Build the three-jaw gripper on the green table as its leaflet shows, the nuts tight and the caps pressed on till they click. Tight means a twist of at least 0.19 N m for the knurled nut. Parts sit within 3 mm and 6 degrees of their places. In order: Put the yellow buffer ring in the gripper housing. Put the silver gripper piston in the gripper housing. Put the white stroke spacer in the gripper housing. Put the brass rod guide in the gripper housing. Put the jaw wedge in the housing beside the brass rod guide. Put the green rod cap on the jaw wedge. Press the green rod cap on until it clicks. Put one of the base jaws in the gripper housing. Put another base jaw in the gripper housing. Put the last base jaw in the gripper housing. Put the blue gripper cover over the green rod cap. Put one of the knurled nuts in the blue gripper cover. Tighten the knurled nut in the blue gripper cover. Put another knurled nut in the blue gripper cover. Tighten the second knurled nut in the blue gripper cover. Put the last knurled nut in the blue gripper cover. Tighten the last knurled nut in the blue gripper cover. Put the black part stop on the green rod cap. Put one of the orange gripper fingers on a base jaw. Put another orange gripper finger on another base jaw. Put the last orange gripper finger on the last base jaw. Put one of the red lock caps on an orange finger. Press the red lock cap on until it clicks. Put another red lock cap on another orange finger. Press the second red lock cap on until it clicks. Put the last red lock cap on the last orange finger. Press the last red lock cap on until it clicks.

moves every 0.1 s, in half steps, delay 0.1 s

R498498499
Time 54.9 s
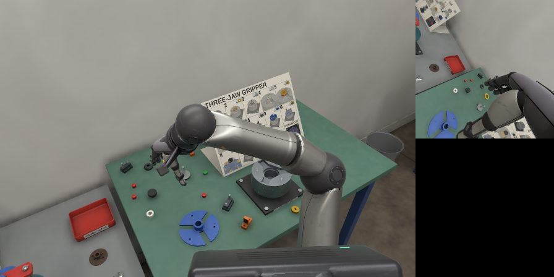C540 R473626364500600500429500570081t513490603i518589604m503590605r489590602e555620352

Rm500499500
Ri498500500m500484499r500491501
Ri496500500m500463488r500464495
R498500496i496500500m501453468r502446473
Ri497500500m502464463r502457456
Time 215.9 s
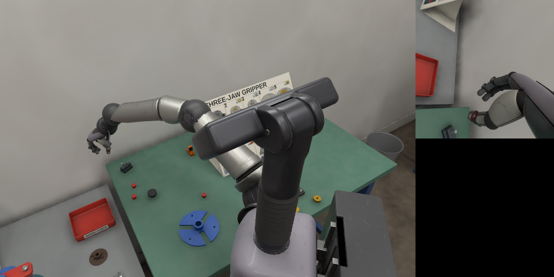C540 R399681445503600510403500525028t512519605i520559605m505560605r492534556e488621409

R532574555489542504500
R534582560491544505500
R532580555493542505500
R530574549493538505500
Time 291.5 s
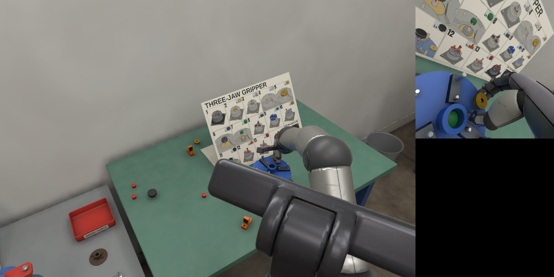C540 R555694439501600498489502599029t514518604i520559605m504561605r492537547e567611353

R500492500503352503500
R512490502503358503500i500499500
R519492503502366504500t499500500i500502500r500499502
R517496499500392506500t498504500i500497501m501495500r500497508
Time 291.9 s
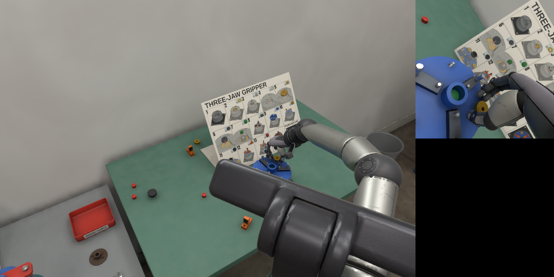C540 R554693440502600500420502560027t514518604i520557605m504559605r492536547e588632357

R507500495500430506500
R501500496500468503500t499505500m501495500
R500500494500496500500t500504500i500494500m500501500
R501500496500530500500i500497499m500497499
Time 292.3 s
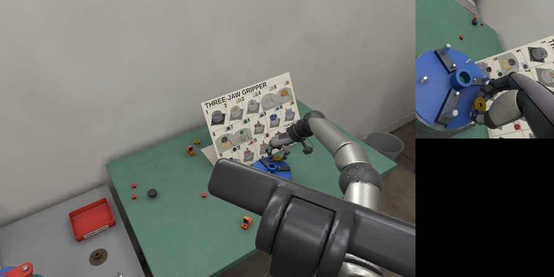C540 R555693440500600500406500534021t513522605i520554606m506556606r492533555e584639361

R500500497500570500500t501509498i499494498m500494498r500501498
R500500497501606498500t501514496i499493497m499491497r500500497
R495500496500628500500t502515495i498492497m499490496
R497500495500640500500r500500498
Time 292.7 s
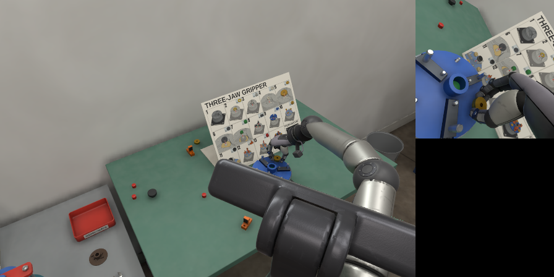C540 R554693440501600499433501574017t512524604i520552605m505556605r492534552e588628355

R500500494502644501500r500500498
R504500495503648500500r500500498
R508496496503650497500t504513496m500489496r500500498
R510494498503654497500
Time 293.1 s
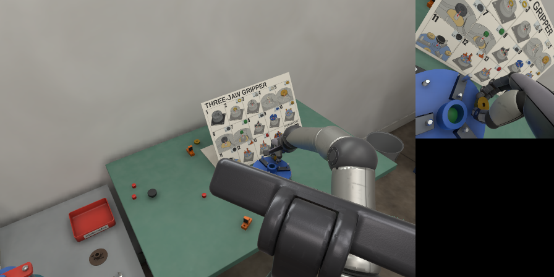C540 R554693440500600498509502600017t512526603i520553605m505558605r492534550e558610353

R508494496503654497500t503510497r500501498
R504494495504652498500i499490497m500488496
R501496493503644497500t497511497r500501498
R498496493503636497500t495512496m500492497
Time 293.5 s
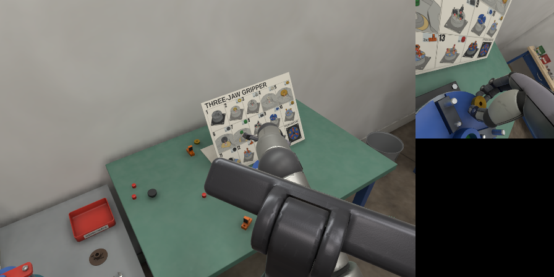C540 R555693441499600499581501558017t517524604i521553605m505554605r492535548e532623355

R498496490501606496500
R496496489500566497500t495514496i498493498r500501499
hold
hold
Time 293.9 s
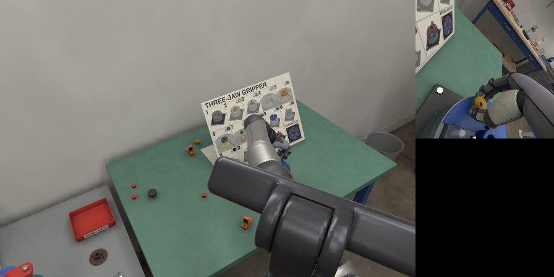C540 R555693441500600500599500516017t515524604i521552605m505555605r492536547e533635360

hold
hold
R498496493500500500500
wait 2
R498496493
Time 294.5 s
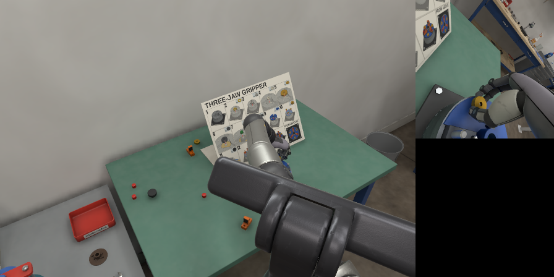C540 R555693441500600500599500515017t515524604i521553605m505555605r492536547e533636361

Rt496511496m500492497
Rt498505499i499497499m500497499
R498496490498498499500t500499500i500501500m500501500
R496496489498494499500t500498500i500502500m500502500
R498498490500486500500t500497500i500503500m500503500
R498498493500456500500t499497500i500503500m500503500
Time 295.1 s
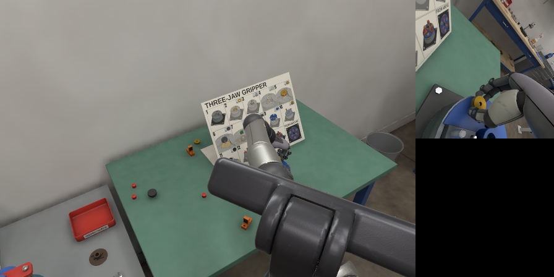C540 R555693440500600500599500516022t515522604i521556606m505557605r492536547e533635360

R498498496500420500500m500502500
R498498496500386500500t500499500
R498498496500366500500i500503500r500499502
R500498494500356500500t499500500i499502500r500499504
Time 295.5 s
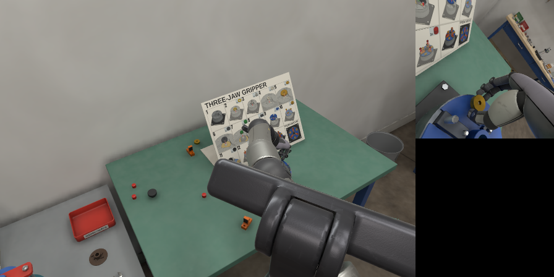C540 R555693440500600499581501558026t515520604i521558606m505560605r492536547e532621354

R497500495500350500500t498500500r500498506
R494498495502348501500r500498505
R491496498503350503500r500499504
R490494499503352503500i500498499
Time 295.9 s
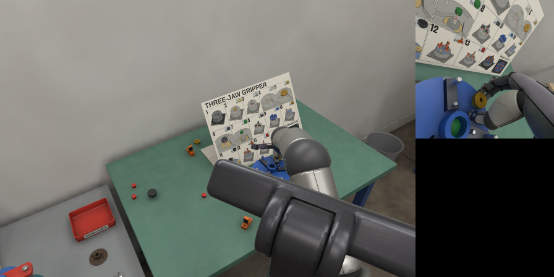C540 R555694439501600498510502599029t513520604i520563606m505561606r492533553e562611353

R494492500503352503500
R503490497503356503500i500491498m501497499
R514490493503364503500i500488498m501495498
R516492493502376504500t498500500i500497499m501497499r500500501
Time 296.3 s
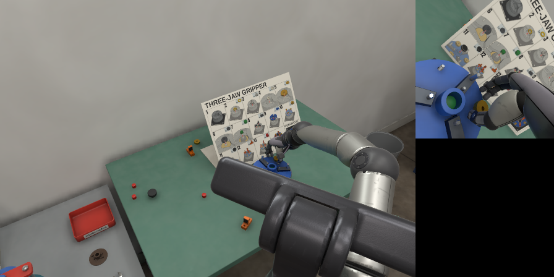C540 R553694440502600499433502574030t514518604i520561605m505561606r492534554e588629356

R514498496500408503500i500497500m500501500
R507504498499446504500t499499500i500498501
R501502496500480503500
R500498494500504500500i500497500
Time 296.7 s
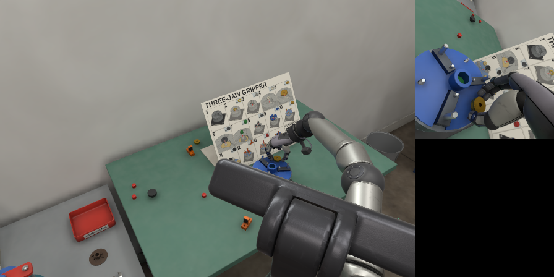C540 R555693440500600500406500534028t512518604i520557605m506561605r492534555e583640361

R500498494500542500500i500495500
R500498497498582499500
R497500497500616500500i500499500
R495500496500636500500t501505499i500499499m500498499
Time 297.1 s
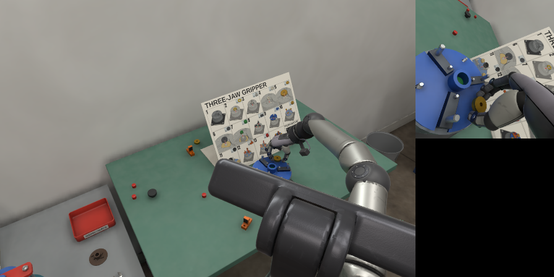C540 R555693440501600499418501558027t512518604i520554606m506561605r492534555e589631357

R495500496502644501500t501511498i499496499m500495499r500500498
R501498496502648501500t501517496i499493498m499492498
R508494499503650500500t501514496m499493498r500500497
R513492500503652497500t501511497i499494498m499491498
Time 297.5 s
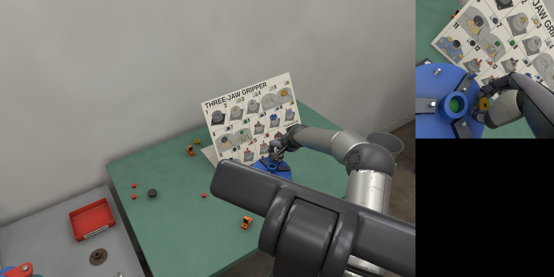C540 R553694439500600498485502599014t513528602i519550604m505560605r492534553e565611354

R513492500504654495500t500508498m500489497r500500498
R510492498504654495500t498507498i498492498r500500498
R507492495503650497500t495508497i498491497r500500498
R504494493503640497500t493510497m499493498r500500498
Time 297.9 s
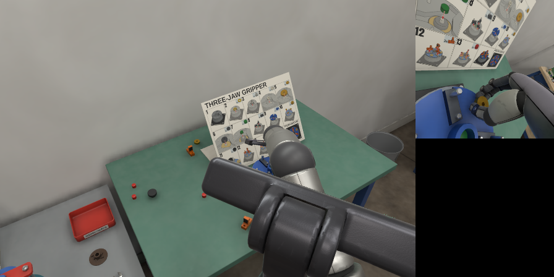C540 R554694441499600499566501575014t519528603i520552605m506557605r492534551e533620354

R502494488501626498500r500500498
R500496484500590497500t492512496i499494498r500501498
R499496483
R499496483
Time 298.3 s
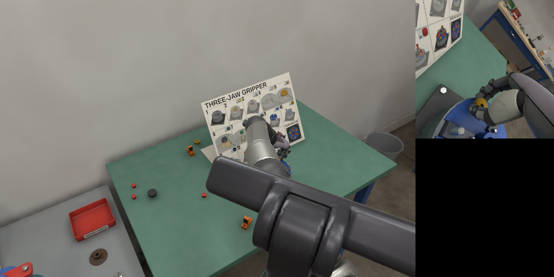C540 R555693442500600501598500520014t517526604i520550605m505556605r492534548e532634360

hold
R499496483497502500500t492513495m500495498r500501499
hold
hold
R499494492500500500500
